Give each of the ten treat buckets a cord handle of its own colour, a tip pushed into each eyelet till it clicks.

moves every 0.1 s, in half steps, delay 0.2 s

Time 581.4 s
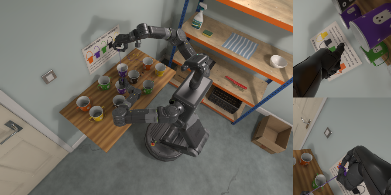C559 R468701459469595501405469503000t519536606i519554608m506545562r490543556l478542551e570694492 L457790457401512512488500401000t559402579i521458563m505460564r490462559l476463554e476749361

hold
hold
hold
hold
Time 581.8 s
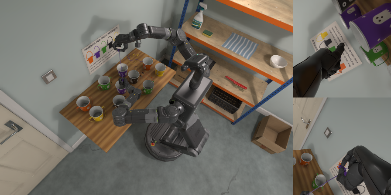C559 R468701459469595501405469503000t518536606i519554608m506545562r490543556l478542551e570694492 L457790457401512512488500401000t559402579i521458563m505460564r490462559l476463554e476749361

hold
hold
hold
hold
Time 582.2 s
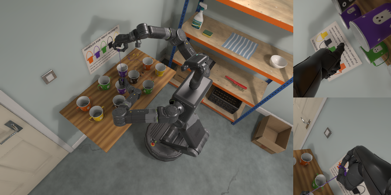C559 R468701459469595501405469503000t518536606i519554608m506545562r490543556l478542551e570694492 L457790457401512512488500401000t559402579i521458563m505460564r490462559l476463554e476749361

hold
hold
hold
hold
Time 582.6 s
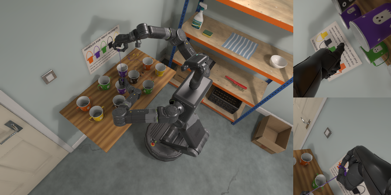C559 R468701459469595501405469503000t518536606i519554608m506545562r490543556l478542551e570694492 L457790457401512512488500401000t559402579i521458563m505460564r490462559l476463554e476749361

hold
hold
hold
hold
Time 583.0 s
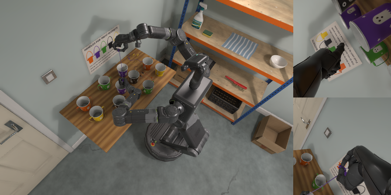C559 R468701459469595501405469503000t518536606i519554608m506545562r490543556l478542551e570694492 L457790457401512512488500401000t559402579i521458563m505460564r490462559l476463554e476749361

hold
hold
hold
hold
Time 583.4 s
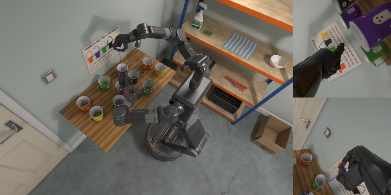C559 R468701459469595501405469503000t518536606i519554608m506545562r490543556l478542551e570694492 L457790457401512512488500401000t559402579i521458563m505460564r490462559l476463554e476749361

hold
hold
hold
hold
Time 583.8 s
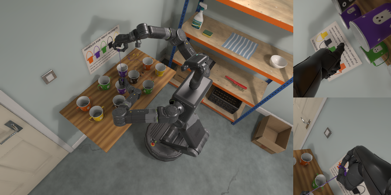C559 R468701459469595501405469503000t518536606i519554608m506545562r490543556l478542551e570694492 L457790457401512512488500401000t559402579i521458563m505460564r490462559l476463554e476749361

hold
hold
hold
hold
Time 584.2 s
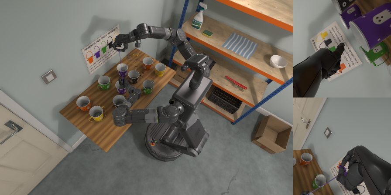C559 R468701459469595501405469503000t518536606i519554608m506545562r490543556l478542551e570694492 L457790457401512512488500401000t559402579i521458563m505460564r490462559l476463554e476749361

hold
hold
hold
hold
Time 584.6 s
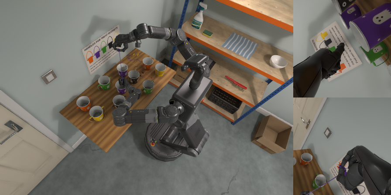C559 R468701459469595501405469503000t518536606i519554608m506545562r490543556l478542551e570694492 L457790457401512512488500401000t559402579i521458563m505460564r490462559l476463554e476749361

hold
hold
hold
hold
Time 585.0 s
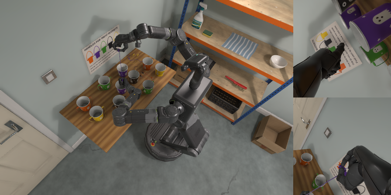C559 R468701459469595501405469503000t518536606i519554608m506545562r490543556l478542551e570694492 L457790457401512512488500401000t559402579i521458563m505460564r490462559l476463554e476749361

hold
hold
hold
hold
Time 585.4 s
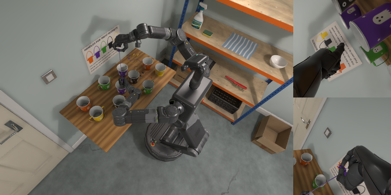C559 R468701459469595501405469503000t518536606i519554608m506545562r490543556l478542551e570694492 L457790457401512512488500401000t559402579i521458563m505460564r490462559l476463554e476749361

hold
hold
hold
hold
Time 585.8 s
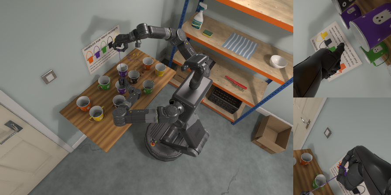C559 R468701459469595501405469503000t518536606i519554608m506545562r490543556l478542551e570694492 L457790457401512512488500401000t559402579i521458563m505460564r490462559l476463554e476749361

hold
hold
hold
hold
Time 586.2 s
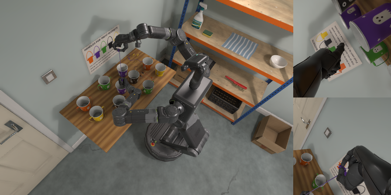C559 R468701459469595501405469503000t518536606i519554608m506545562r490543556l478542551e570694492 L457790457401512512488500401000t559402579i521458563m505460564r490462559l476463554e476749361

hold
hold
hold
hold
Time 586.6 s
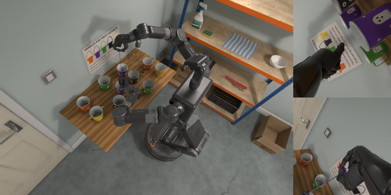C559 R468701459469595501405469503000t518536606i519554608m506545562r490543556l478542551e570694492 L457790457401512512488500401000t559402579i521458563m505460564r490462559l476463554e476749361

hold
hold
hold
hold
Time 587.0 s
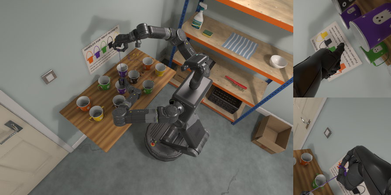C559 R468701459469595501405469503000t518536606i519554608m506545562r490543556l478542551e570694492 L457790457401512512488500401000t559402579i521458563m505460564r490462559l476463554e476749361

hold
hold
hold
hold
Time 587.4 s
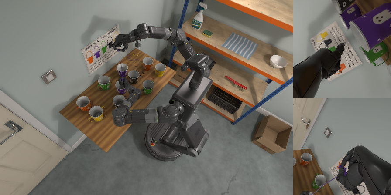C559 R468701459469595501405469503000t518536606i519554608m506545562r490543556l478542551e570694492 L457790457401512512488500401000t559402579i521458563m505460564r490462559l476463554e476749361

hold
hold
hold
hold
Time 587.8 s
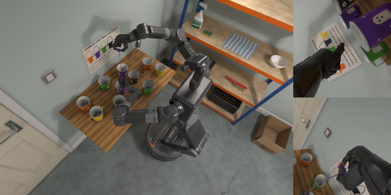C559 R468701459469595501405469503000t518536606i519554608m506545562r490543556l478542551e570694492 L457790457401512512488500401000t559402579i521458563m505460564r490462559l476463554e476749361

hold
hold
hold
hold
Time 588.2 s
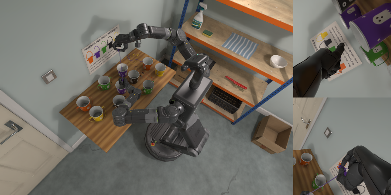C559 R468701459469595501405469503000t518536606i519554608m506545562r490543556l478542551e570694492 L457790457401512512488500401000t559402579i521458563m505460564r490462559l476463554e476749361

hold
hold
hold
hold
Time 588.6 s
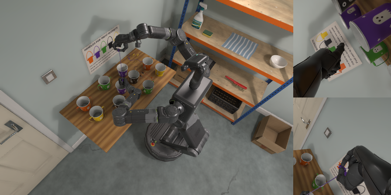C559 R468701459469595501405469503000t518536606i519554608m506545562r490543556l478542551e570694492 L457790457401512512488500401000t559402579i521458563m505460564r490462559l476463554e476749361

hold
hold
hold
hold
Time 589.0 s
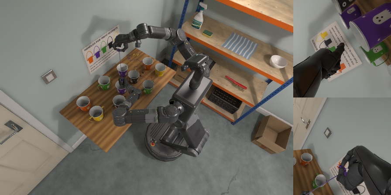C559 R468701459469595501405469503000t518536606i519554608m506545562r490543556l478542551e570694492 L457790457401512512488500401000t559402579i521458563m505460564r490462559l476463554e476749361

hold
hold
hold
hold
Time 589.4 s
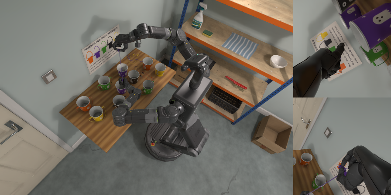C559 R468701459469595501405469503000t518536606i519554608m506545562r490543556l478542551e570694492 L457790457401512512488500401000t559402579i521458563m505460564r490462559l476463554e476749361

hold
hold
hold
hold
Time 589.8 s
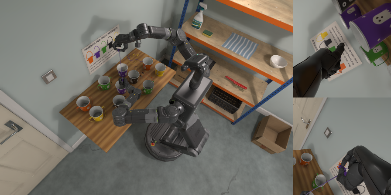C559 R468701459469595501405469503000t518536606i519554608m506545562r490543556l478542551e570694492 L457790457401512512488500401000t559402579i521458563m505460564r490462559l476463554e476749361

hold
hold
hold
hold
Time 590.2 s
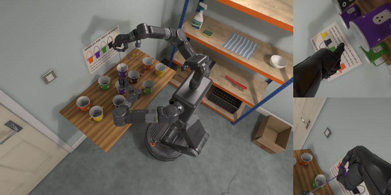C559 R468701459469595501405469503000t518536606i519554608m506545562r490543556l478542551e570694492 L457790457401512512488500401000t559402579i521458563m505460564r490462559l476463554e476749361

hold
hold
hold
hold
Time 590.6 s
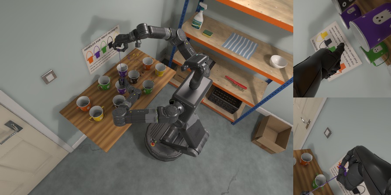C559 R468701459469595501405469503000t518536606i519554608m506545562r490543556l478542551e570694492 L457790457401512512488500401000t559402579i521458563m505460564r490462559l476463554e476749361

hold
hold
hold
hold
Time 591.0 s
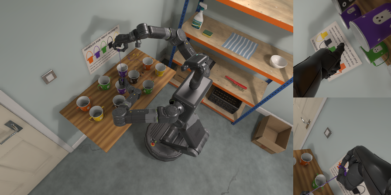C559 R468701459469595501405469503000t518536606i519554608m506545562r490543556l478542551e570694492 L457790457401512512488500401000t559402579i521458563m505460564r490462559l476463554e476749361

hold
Rt499513493
hold
hold
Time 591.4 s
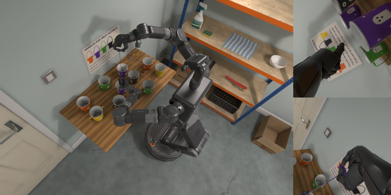C559 R468701459469595501405469503000t518536606i519554608m506545562r490543556l478542551e570694492 L457790457401512512488500401000t559402579i521458563m505460564r490462559l476463554e476749361

hold
hold
hold
hold
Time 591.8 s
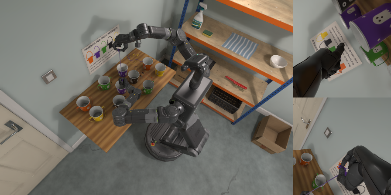C559 R468701459469595501405469503000t517536606i519554608m506545562r490543556l478542551e570694492 L457790457401512512488500401000t559402579i521458563m505460564r490462559l476463554e476749361

hold
hold
hold
R504502502
